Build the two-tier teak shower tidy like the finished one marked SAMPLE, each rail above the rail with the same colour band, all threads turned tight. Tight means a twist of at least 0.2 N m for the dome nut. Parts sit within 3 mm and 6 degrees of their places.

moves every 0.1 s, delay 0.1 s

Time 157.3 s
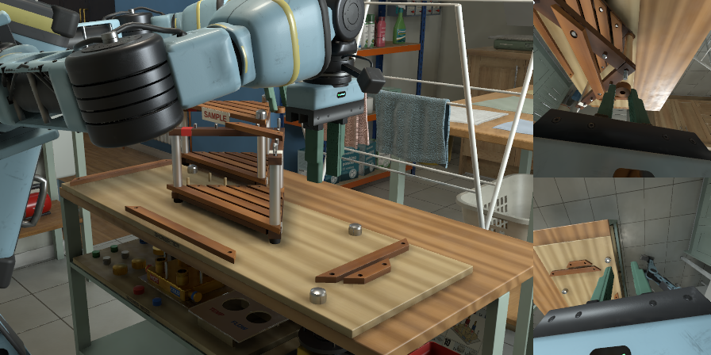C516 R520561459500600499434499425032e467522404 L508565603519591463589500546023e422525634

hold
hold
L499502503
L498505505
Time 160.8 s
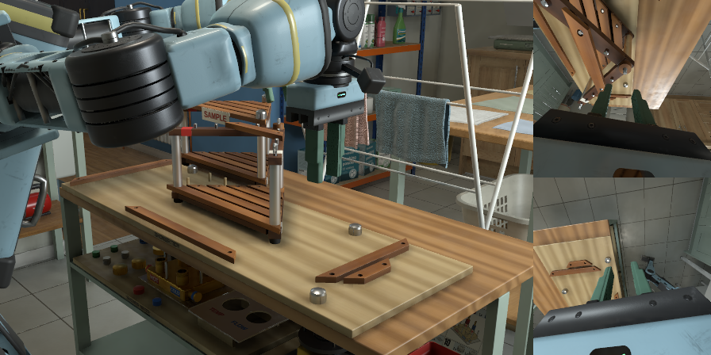C516 R520561458500600499434499425032e467522404 L508560604519591464589500546035e422522634

B500500526
L500500501 B500500543
B500500556
B500500562
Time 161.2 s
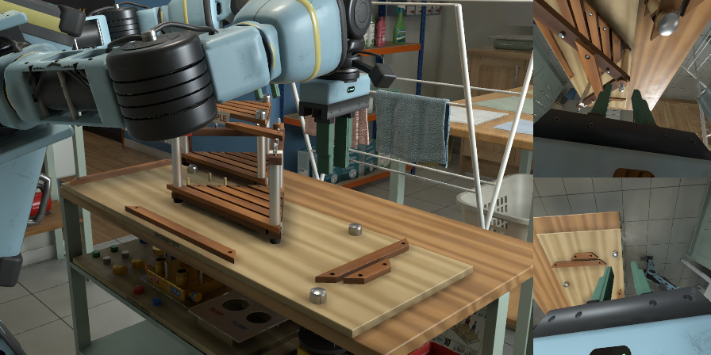C516 R525561472500600499441499419032e475522412 L499560616522591466584500554035e413522637

B500500562
B500500555
B500500542
B500500525
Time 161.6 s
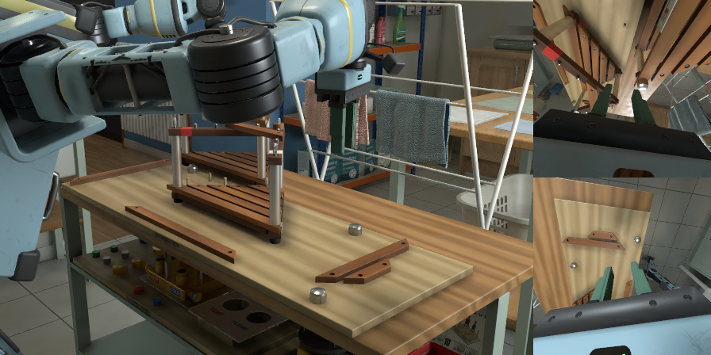C516 R531561500500600499456499410032e493522432 L480560637528591470573500568035e391522642

hold
hold
L495500489501500501500 B500500500
L488501477503500503500
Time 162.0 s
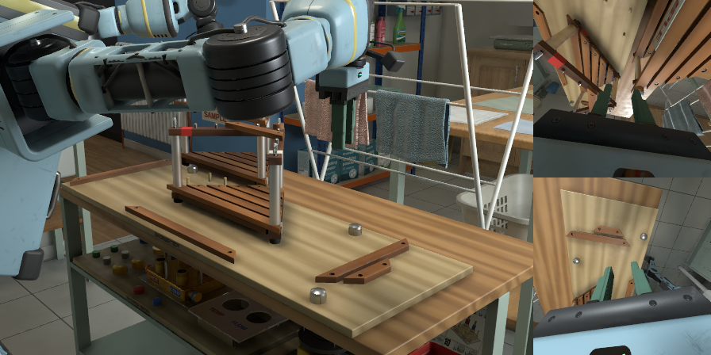C516 R531561504500600499459499409032e496522437 L476560639529591471571500570035e385522643

L482503465505501505500
L478505454506501506500e491492504
L475508447506501507500e493490502
L473510445506501507500e500491499
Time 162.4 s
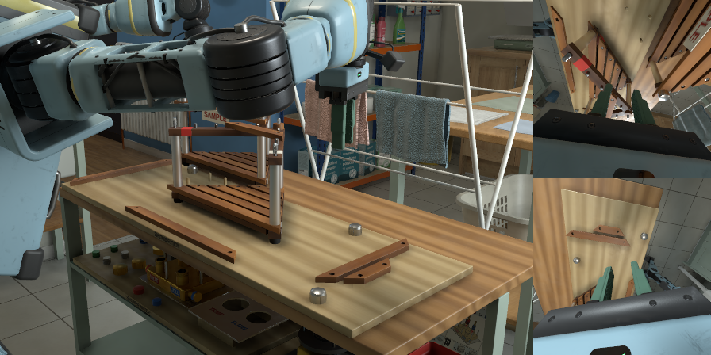C516 R531561505500600499459499409032e496522437 L467562622522595478572500570035e381521645

L473512446506501507500e504493497
L473515446506502507500e511494493
L475519447506502506500e514495491
L476527449505501506500
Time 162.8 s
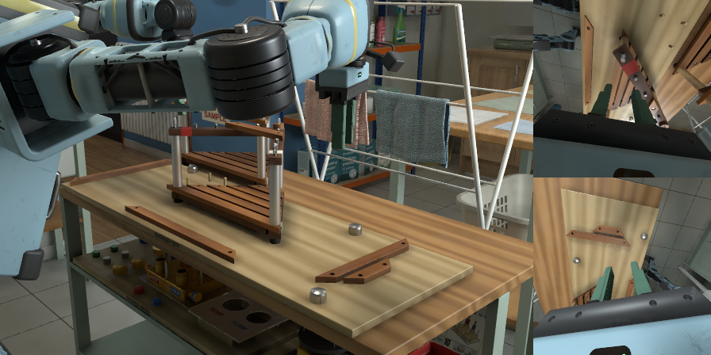C516 R531561505500600499459499409032e496522437 L456568598512599488573500568035e382517644

L478536455505501506500
L481544462504501505500
L485551470503501504500
L488554475503501503500e520523486
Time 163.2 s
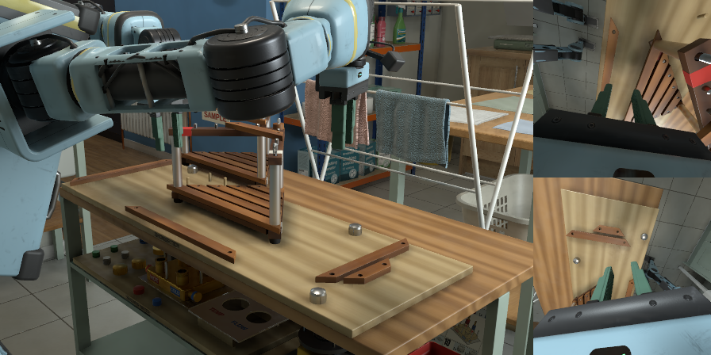C516 R531561504500600499459499409032e496522437 L446585580504600495574501568035e391520639

L490552479503501502500e518523486
L491546483502500502500e515523487
L494534490501500502500
L498521495
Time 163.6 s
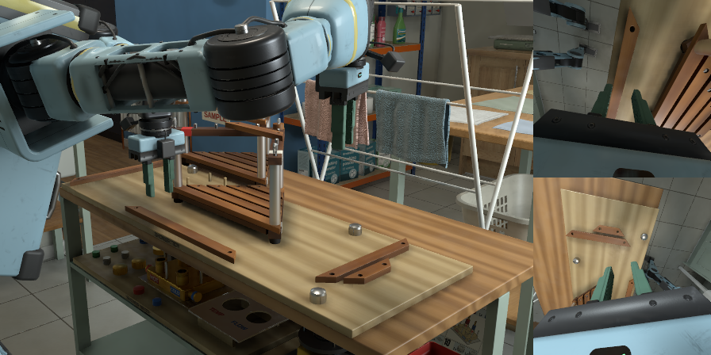C516 R531561504500600499459499409032e496522437 L442607571500600499574501567035e399531633

L500510499
L500504500
hold
hold
hold
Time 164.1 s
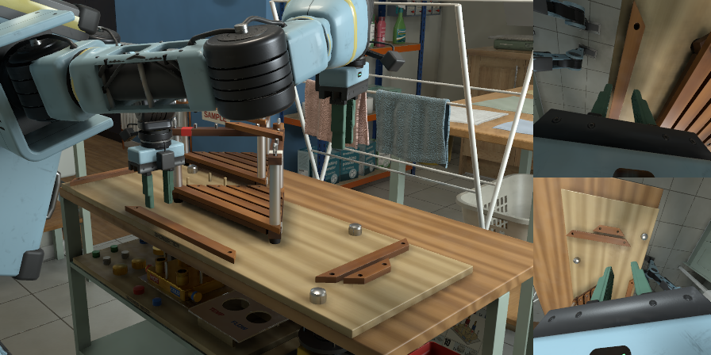C516 R531561504500600499459499409032e496522437 L442611570499600499574501567035e400534632

L500512500500500499500
L499524501
L499526501
L500521501
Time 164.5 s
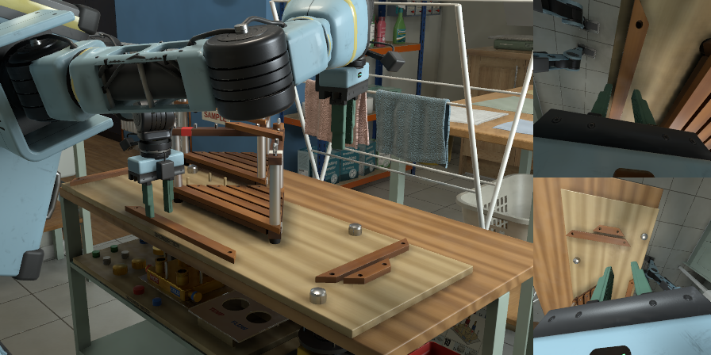C516 R531561504500600499459499409032e496522437 L442617571500600499574501567035e400538632

L500512500
L500504500
hold
L500500500500500500465
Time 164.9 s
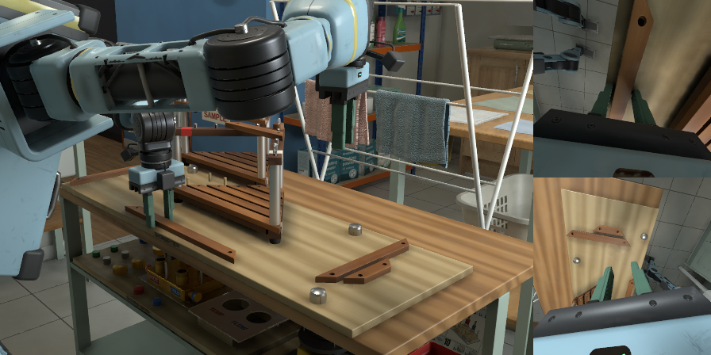C516 R531561504500600499459499409032e496522437 L442622571500600499574501567035e400541631

hold
hold
hold
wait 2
L500485500
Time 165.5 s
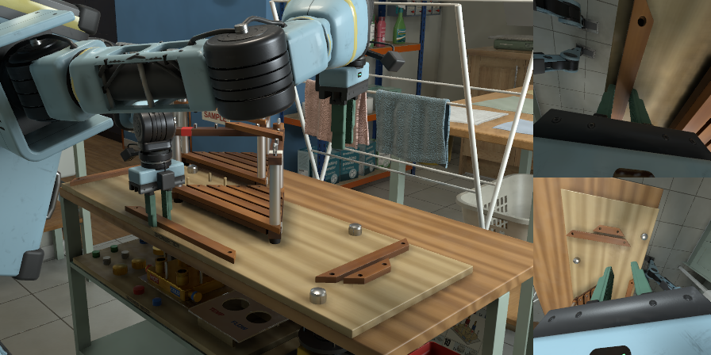C516 R531561504500600499459499409032e496522437 L442622571500600499574501567025e400541631

L500471500e500480503
L500467500
L499472499
L500483499
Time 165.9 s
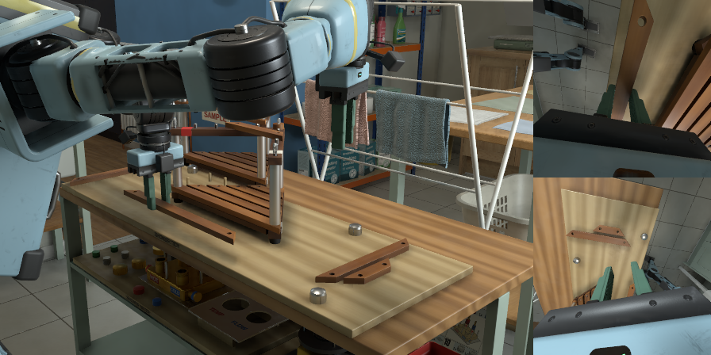C516 R531561504500600499459499409032e496522437 L442610571500600499574500567025e399535632

L500495500
hold
hold
L502488501
L504475503
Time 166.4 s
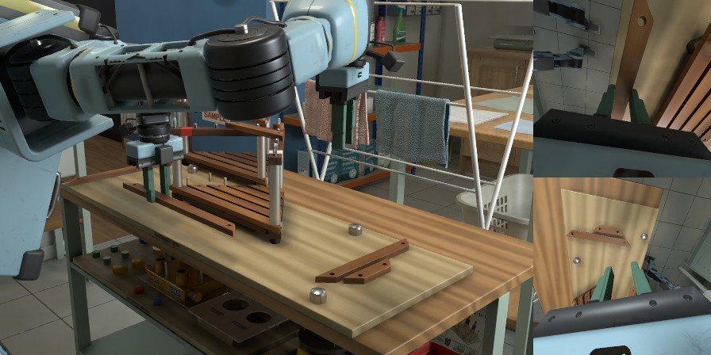C516 R531561505500600499459499409032e496522437 L442608571500600499574501567025e399533632

L509463508
L515455514500499500500
L521450518e495471501
L523448520e496471499
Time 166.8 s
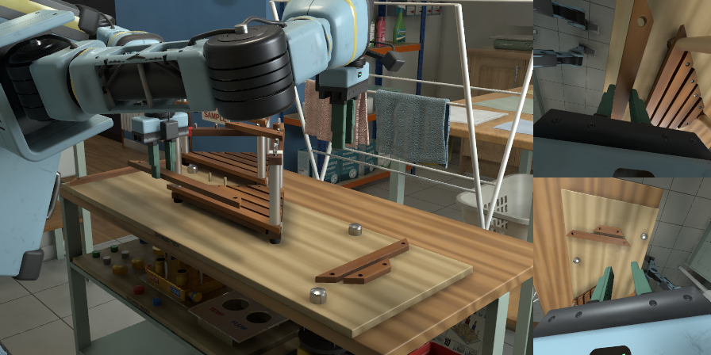C516 R531561504500600499459499409032e496522437 L446593574500600499574500567025e398525634

L524447521e497474498
L522451520e499478496
L522459520
L523470520
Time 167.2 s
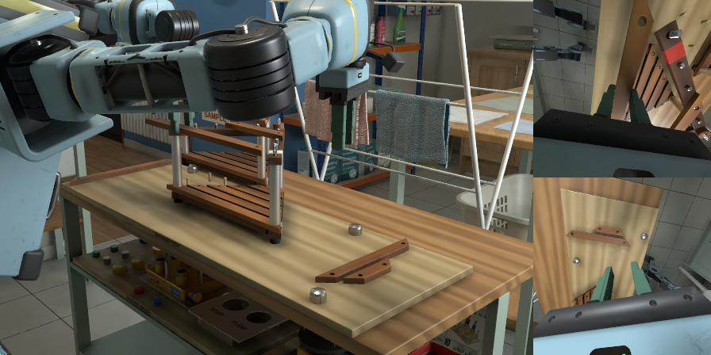C516 R531561504500600499459499409032e496522437 L456570583500600499574501567025e396513633

L523486520
L521498519
L514508513
L506513505
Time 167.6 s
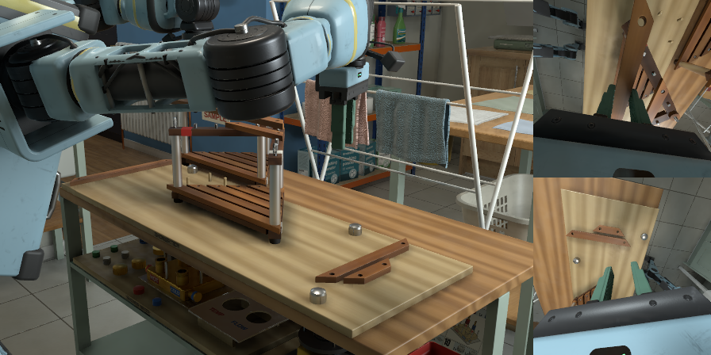C516 R531561504500600499459499409032e496522437 L465563592500600499574501567025e398512630

L501510501
hold
hold
hold
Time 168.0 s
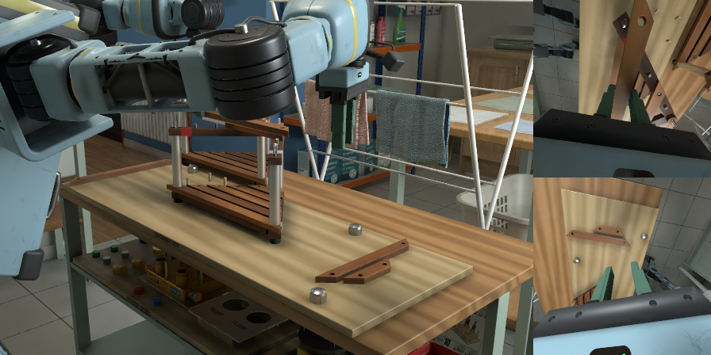C516 R531561505500600499459499409032e496522437 L467566593501600499574500567025e399514631

hold
L495501494
L490503489e497497502
L491505491499499499500
L495507495
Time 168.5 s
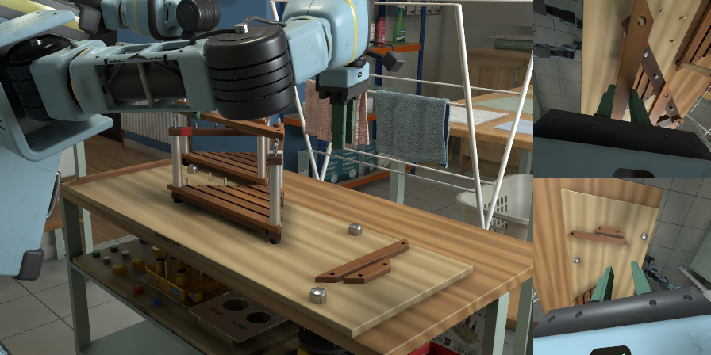C516 R531561504500600499459499409032e496522437 L464567590501600499574500567025e398513631

L498509499498500500500
L500508500
L501504500500500500500
L500502500
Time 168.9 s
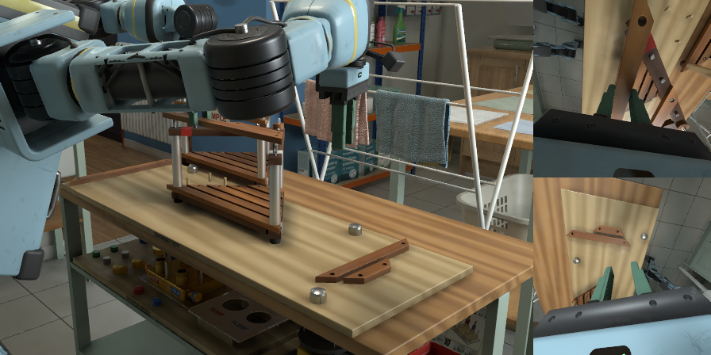C516 R532561505500600499459499409032e496522437 L463571590501600497573501568025e397515632

L500501500
L500501499
L500502500
L500503500501500500500
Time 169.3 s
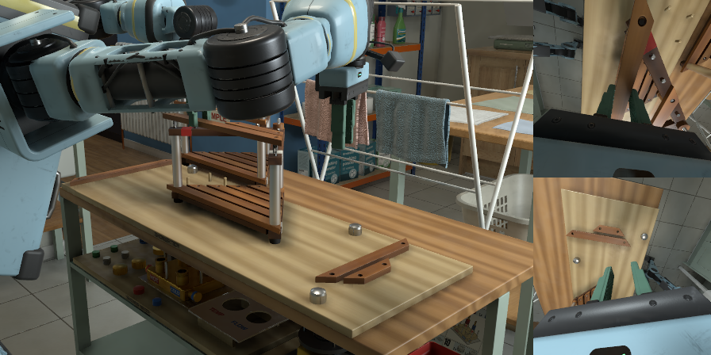C516 R531561505500600499459499409032e496522437 L463571590501600498573501568025e398516632

L500503500501500501500
hold
hold
hold
L500500500500501500500
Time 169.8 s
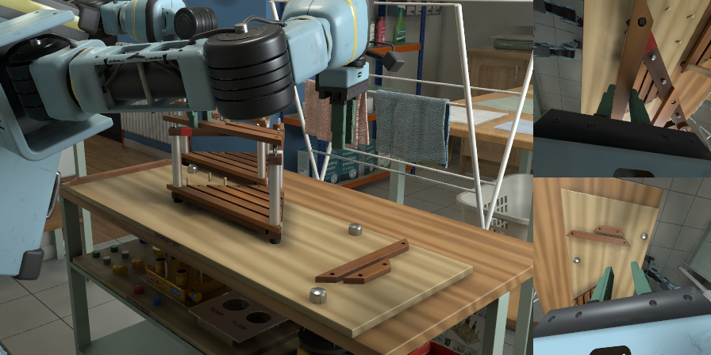C516 R531561505500600499459499409032e496522437 L463572590501600498573501568025e398516632

hold
L500500499
L500500500501500500500
L500501500
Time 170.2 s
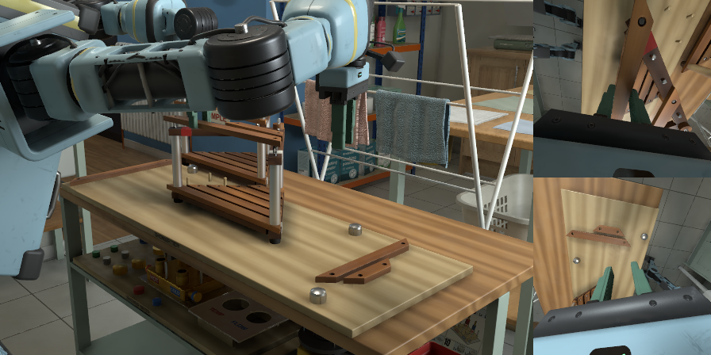C516 R531561505500600499459499409032e496522437 L463572590501600498574501567025e398516632

L500501500500500501500
L500501500500500501500
L500501500501500501500
hold
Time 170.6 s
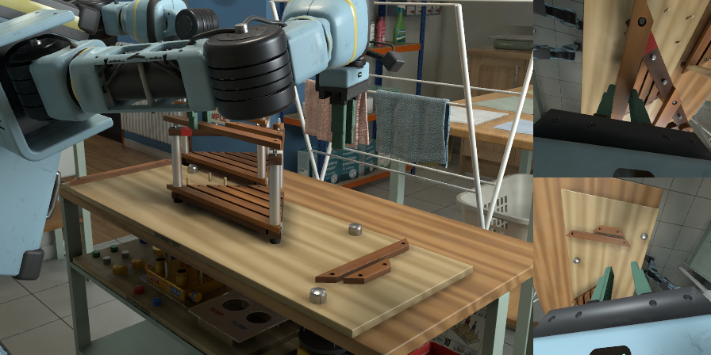C516 R531561505500600499459499409032e496522437 L463573590499600499574501567025e399516631

hold
L500500500
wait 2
L500507499
L500513499
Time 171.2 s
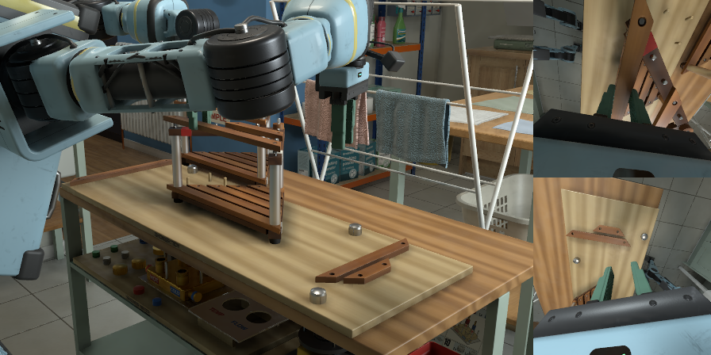C516 R531561505500600499459499409032e496522437 L463573590499600500574501567025e399516631

L500510500
hold
L500500500
hold
L500500500500500500510
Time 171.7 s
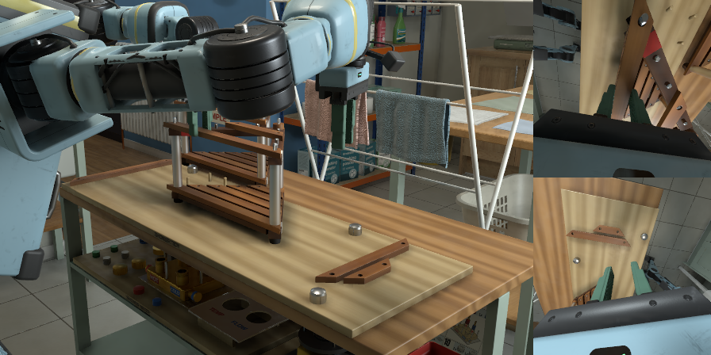C516 R531561504500600499459499409032e496522437 L463576590499600500574501567025e399518631

hold
hold
hold
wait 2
L498490502500499500500
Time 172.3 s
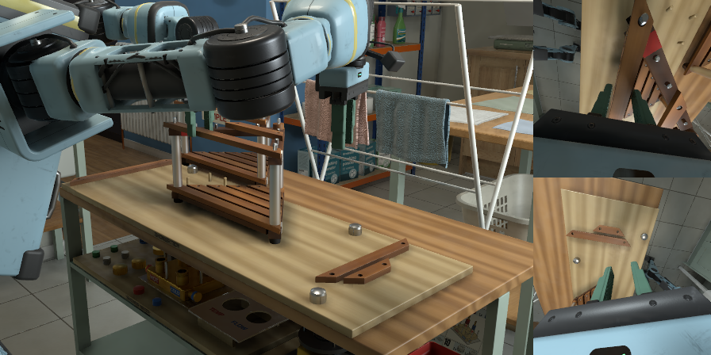C516 R531561504500600499459499409032e496522437 L463576590499600500574501567035e399518631

L494479506500496500500
L485477514500490500500e484484511
L475482524500483500500e473484519
L466483535500477500500
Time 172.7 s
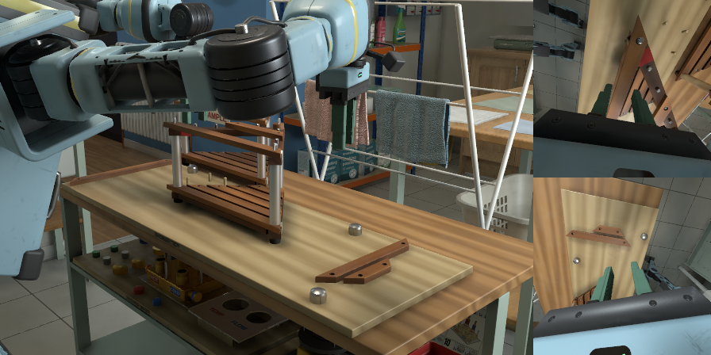C516 R532561504500600499459499409032e496522437 L459569594499600500566501575035e395514634

L459484542500473500500
L455489544499472500500
L454495545499472500500e443497525
L453499546500472500500
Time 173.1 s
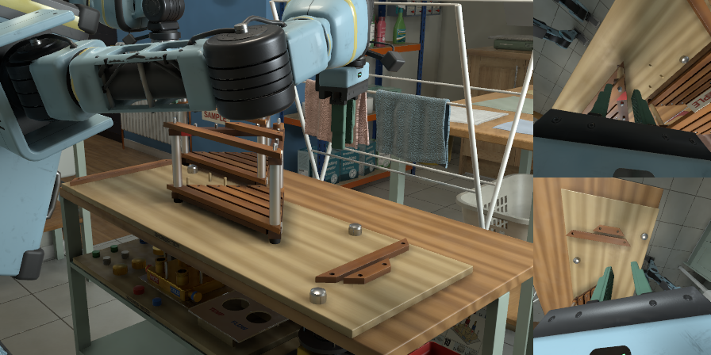C516 R531561505500600499459499409032e496522437 L441563612500600499531501595035e375511646

L454500545500473500500
L454503546500472501500
L455506545500473501500e445507507
L456515544500474500500
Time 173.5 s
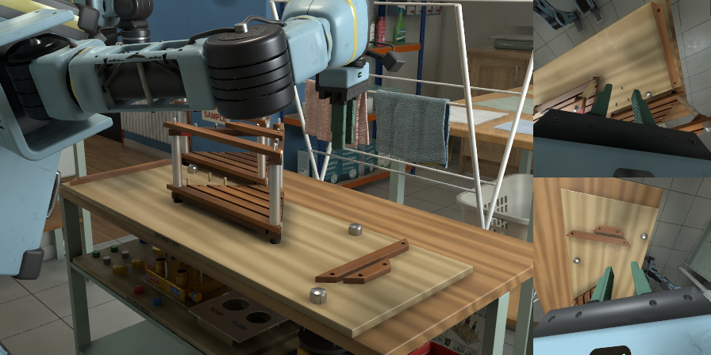C516 R531561505500600499459499409032e496522437 L420564632500600499489501599035e349513654

L458525541500475500500
L464537536500478500500
L470547530500481500500
L475554525501483500500e476519497
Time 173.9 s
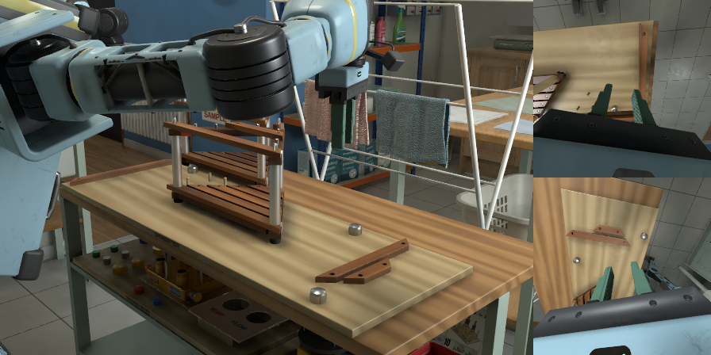C516 R531561504500600499459499409032e496522437 L403577649501600499455502589035e328520654

L480555521501485500500e483516497
L482554518500487500500e490516498
L484548516500490500500
L490537510500493500500
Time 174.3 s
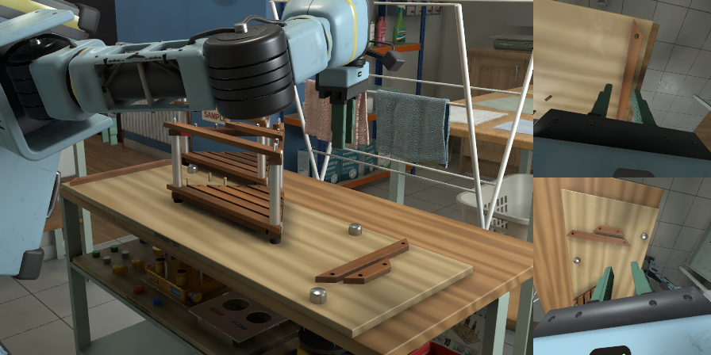C516 R531561504500600499459499409032e496522437 L395601658501600499436501577035e320528653

L496522505
L498511501501499500500
hold
L500500500
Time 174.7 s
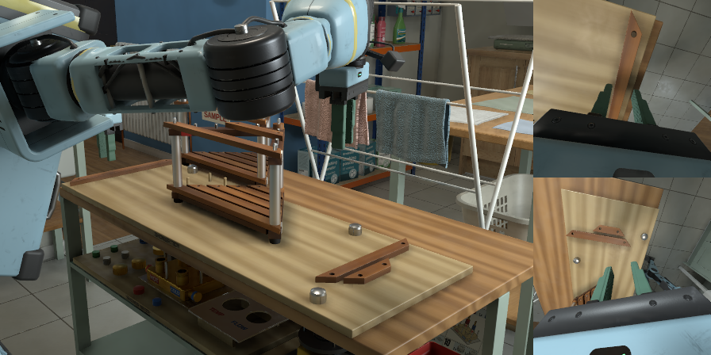C516 R531561505500600499459499409032e496522437 L393609660501600500433501574035e319531653

hold
hold
L500513499
L500525499
L500527500
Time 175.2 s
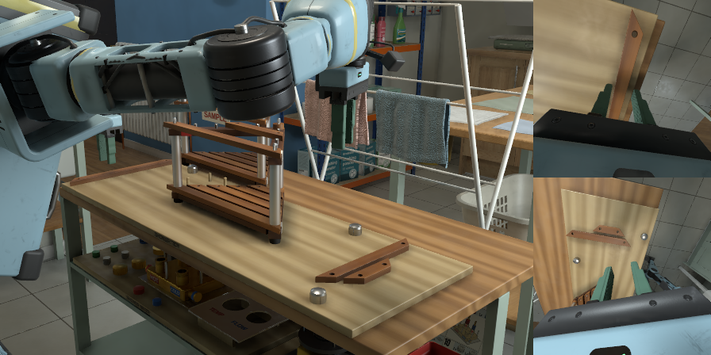C516 R531561504500600499459499409032e496522437 L393613660501600500433501574035e319532653

L501520500
L500512500
hold
hold
